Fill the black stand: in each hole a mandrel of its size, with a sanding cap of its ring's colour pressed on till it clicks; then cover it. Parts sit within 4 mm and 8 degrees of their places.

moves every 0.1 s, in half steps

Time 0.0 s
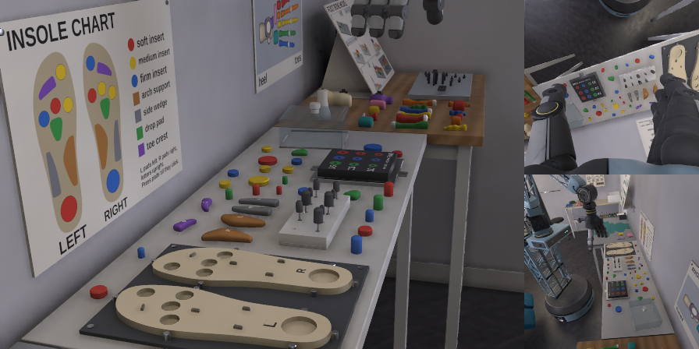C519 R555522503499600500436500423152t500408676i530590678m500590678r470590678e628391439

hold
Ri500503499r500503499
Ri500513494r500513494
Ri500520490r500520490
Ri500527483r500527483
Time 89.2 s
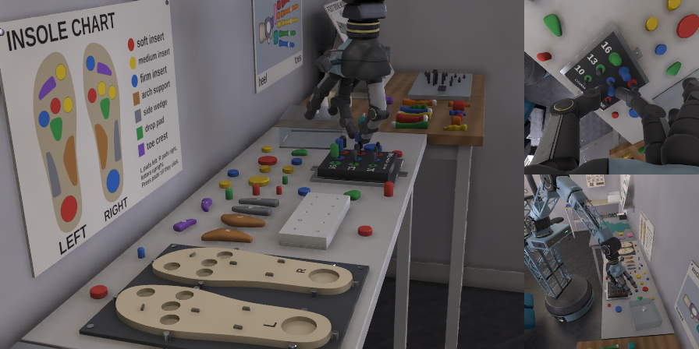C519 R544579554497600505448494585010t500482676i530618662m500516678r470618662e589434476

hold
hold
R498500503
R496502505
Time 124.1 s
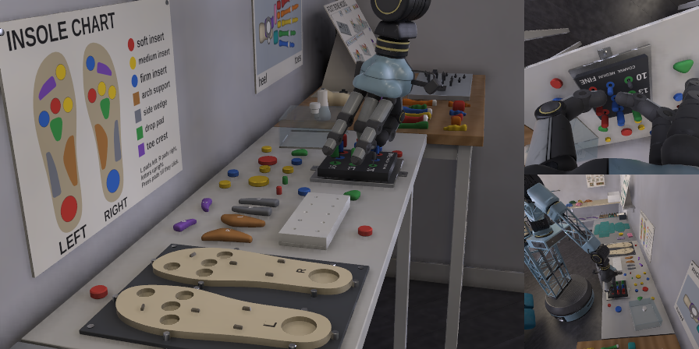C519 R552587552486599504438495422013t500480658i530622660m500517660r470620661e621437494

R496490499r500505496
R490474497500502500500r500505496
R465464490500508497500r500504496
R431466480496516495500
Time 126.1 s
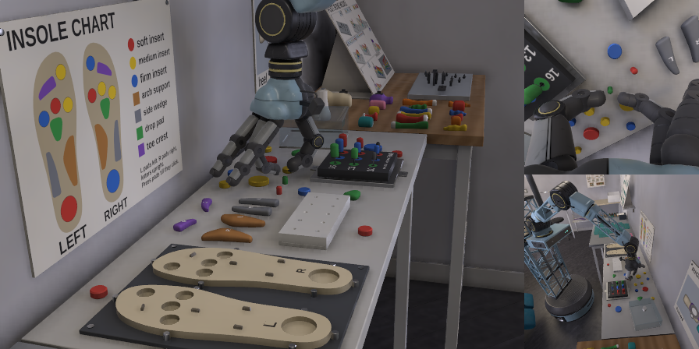C519 R507594538496600497415495448017t500479658i530624657m500519660r470625657e583454486

R500518500m500495500
R500514500t500504500m500495500
R500508500t500503500m500495500
Rt500503500m500495500
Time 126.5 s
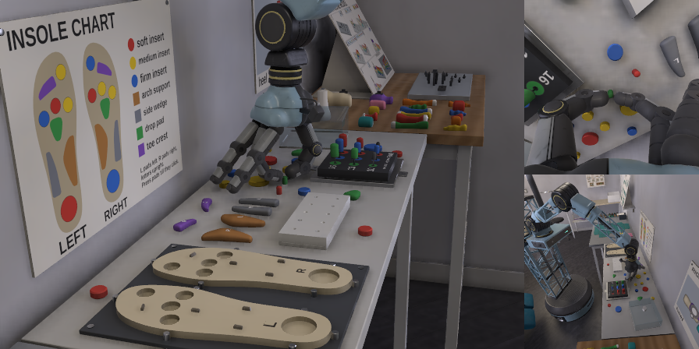C519 R507597538496600497415495448006t500484658i530624657m500513660r470625657e583456487

Rt500504500m500495500
R500502500t500500499m500499499
Ri500498502m500498498r500496503
Ri500497503r500494505
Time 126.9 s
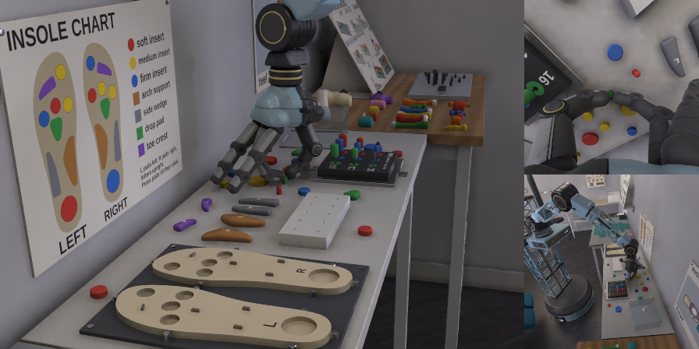C519 R507597538496600497415495448004t500484658i530624658m500512660r470624658e583456487

Ri500496503r500494505
Rr500495504
Ri500498502m500499500
Ri500496503
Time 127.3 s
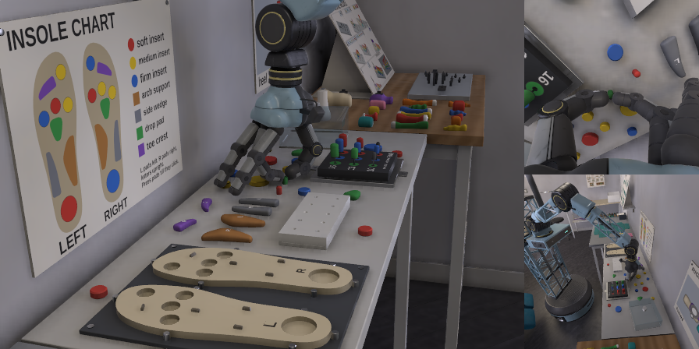C519 R507597538496600497415495448004t500484657i530620661m500511660r470617663e583456487

R500498500
R500496500t500501500i500498501r500499501
R500496500i500499501
Rm500498499
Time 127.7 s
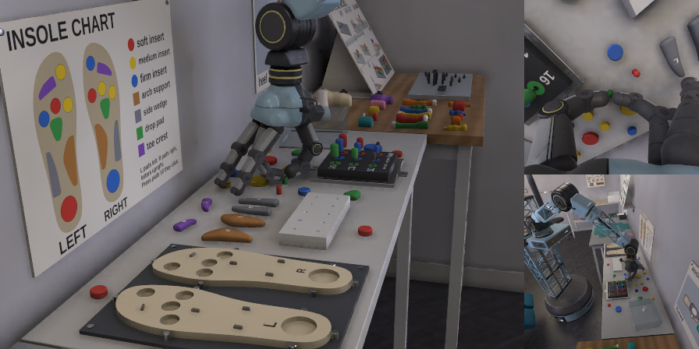C519 R507597538496600497415495448003t500484657i530617664m500511660r470616664e583456487

hold
hold
R500498500t500501500
R500494500
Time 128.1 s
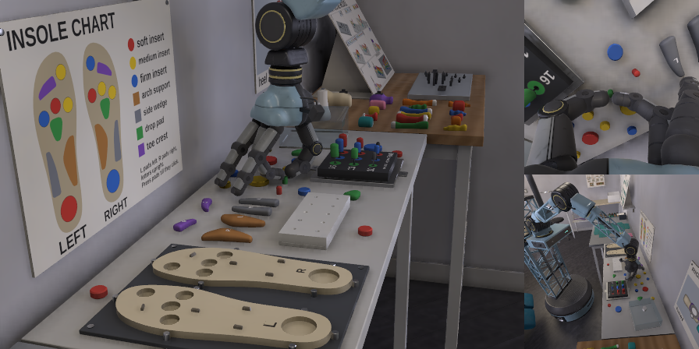C519 R507597538496600497415495448003t500484657i530616664m500510660r470616664e583456487

R500478500
R504460501
R528442503
R557434506
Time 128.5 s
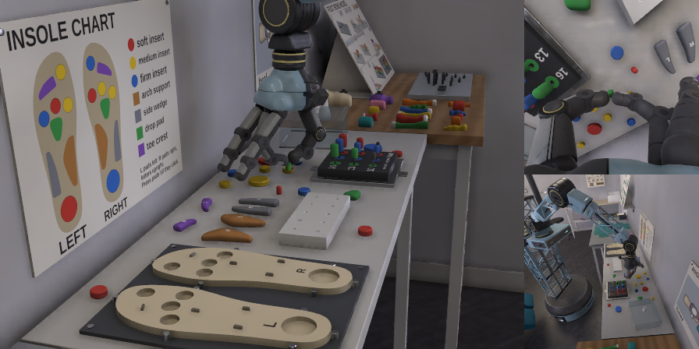C519 R511588538496600498415495448003t500484658i530616665m500510660r470616664e585450485

R586442510
R601456514
R609474512
R611482513
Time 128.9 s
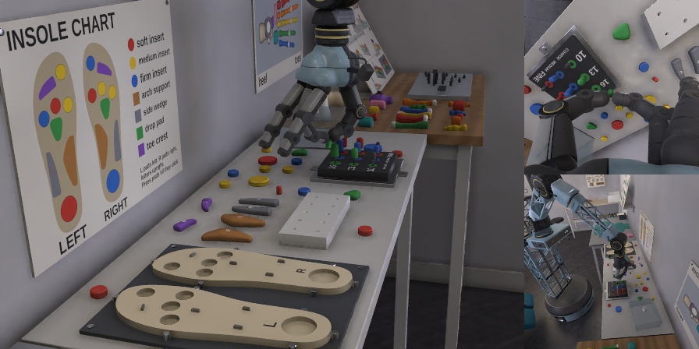C519 R531580541495600498415495448003t500484658i530616665m500510660r470616664e599437485

R605494511
R593502510
R566512508
R541518505
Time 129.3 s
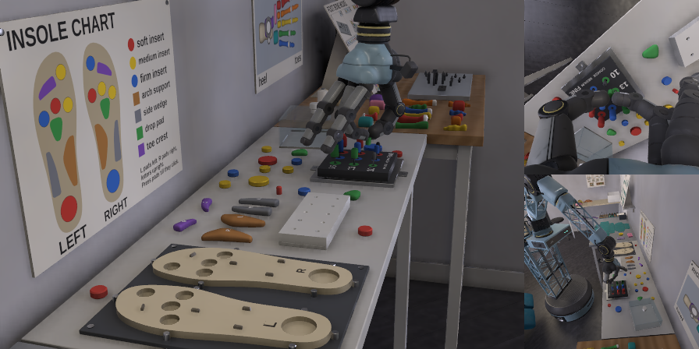C519 R548581543495600498415495448003t500484658i530616665m500510660r470616664e610432486

R518516503
hold
hold
hold
hold
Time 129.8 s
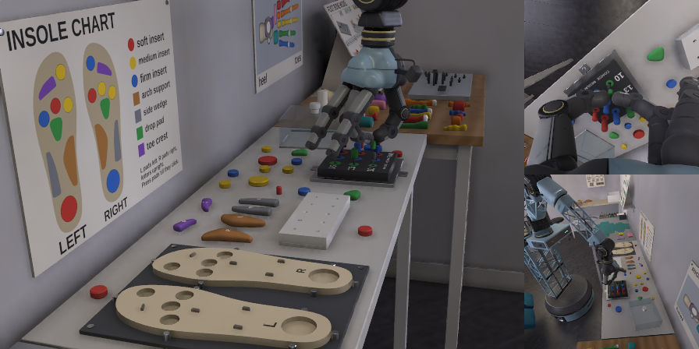C519 R549582543496600497415495448003t500484658i530616665m500510660r470616664e611433487

R503500500
R506502499
R504504501
R503506500
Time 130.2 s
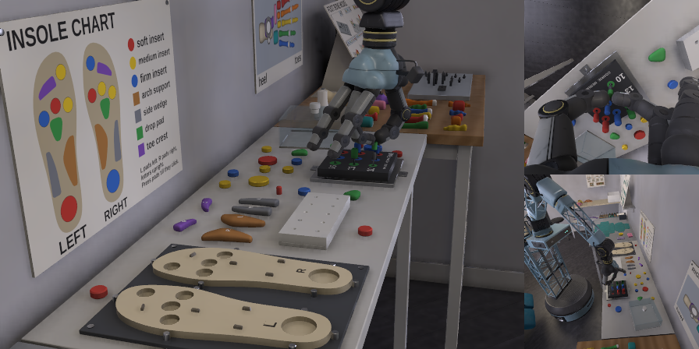C519 R550583543496600497415495448003t500484658i530616665m500510660r470616664e611433487

R500510500
R500514500m500499500
R498516499
R496516499t500499500m500501500
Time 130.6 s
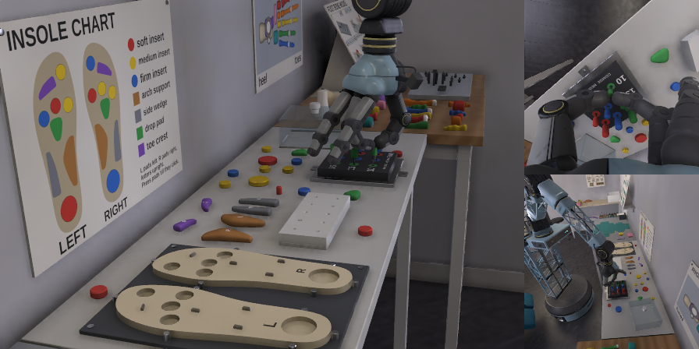C519 R550586543496600497415495448003t500484658i530616665m500510660r470616664e610434488

R496510499
Rt500498500m500502500
R500500500t500497500i500502498m500505500r500502498
Rt500495500m500507500
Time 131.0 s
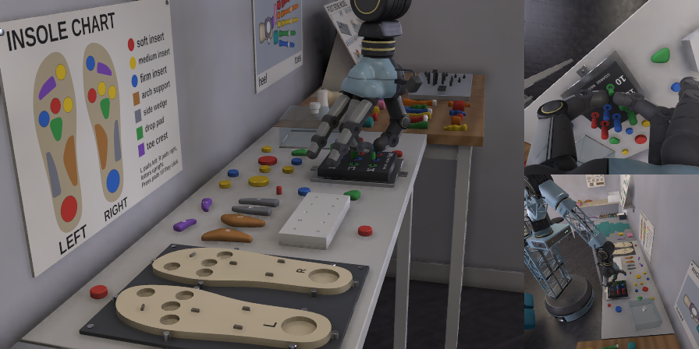C519 R549587543496600497415495448008t500482658i530616664m500514660r470616664e610435489

Rt500497500i500504497m500505500r500504497
Ri500505496r500505496
R497492498i500505496r500505496
R491478496500498500500i500504496r500504497
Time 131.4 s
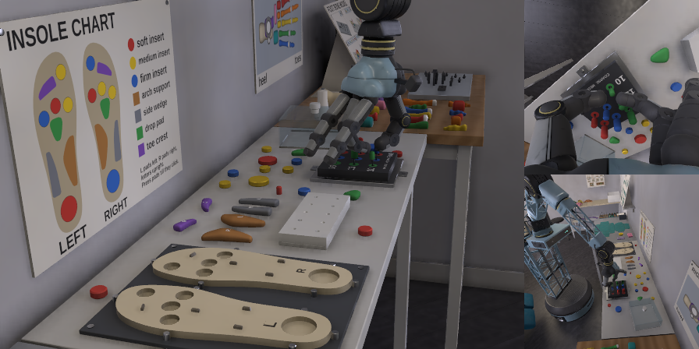C519 R549586543496600497415495448014t500480657i530622660m500517660r470622659e610435488

R469472488500496500500i500503497r500503497
R437478474500492500500i500502498
R409494462500490500500t500499500m500502500
R395506457500488500500
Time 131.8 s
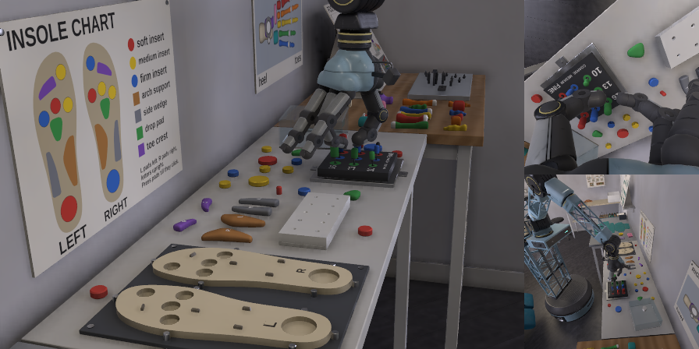C519 R535583537496600497418495443016t500479657i530624657m500518660r470619662e604434486

R391516456500488500500r500503497
R391522456500488500500r500503497
R396528457500488500500r500506495
R406532460500490500500
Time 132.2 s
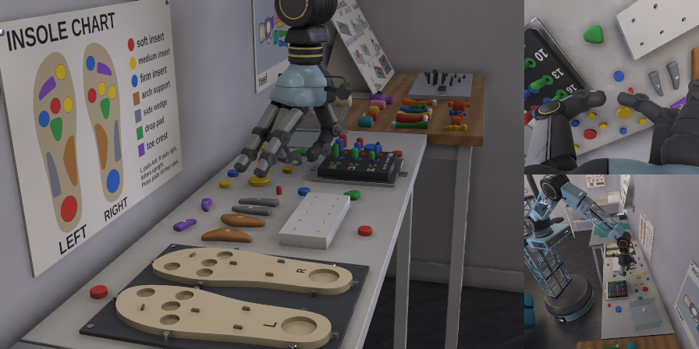C519 R514587529497600496423495436017t500479657i530624657m500519660r470620661e591442483

R425532468502492501500r500505496
R448532480500494503500r500503497
R474522489
R491510499
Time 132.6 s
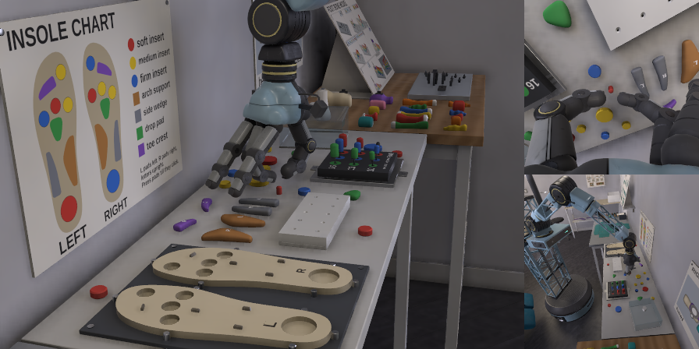C519 R505593525496600496425495434017t500479657i530624657m500519660r470624657e583449482

R498502499
hold
hold
R500508500
R498514499t500501500m500499500
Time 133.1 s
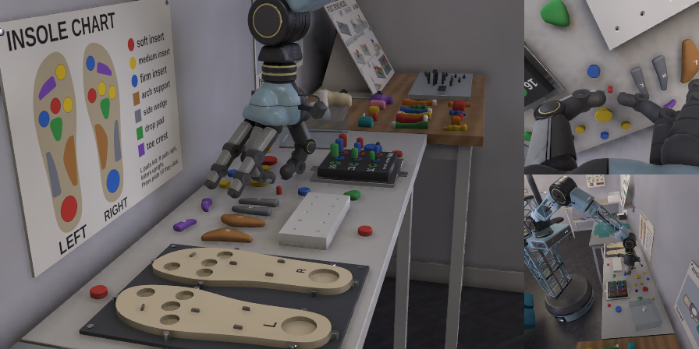C519 R504593525496600496425494434017t500479657i530624657m500519660r470625657e582449482

R498520499t500505500m500495500
R500518500
R501512498m500495500
R500508500t500503500m500495500
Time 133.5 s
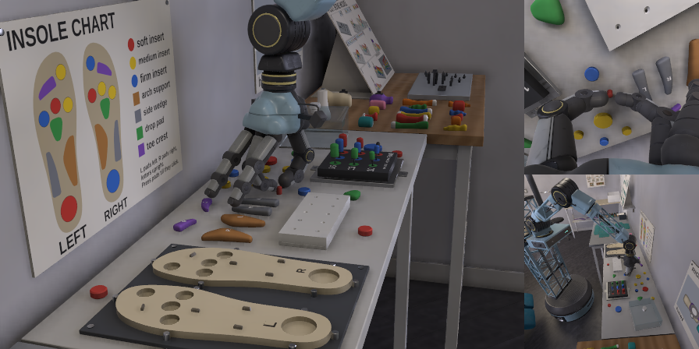C519 R504597525496600496425494434008t500483657i530624657m500515660r470625657e581452483

Rt500503500m500495500
Rt500503500m500495500
Rt500499500m500499500r500499501
Ri500496503m500499499r500496504
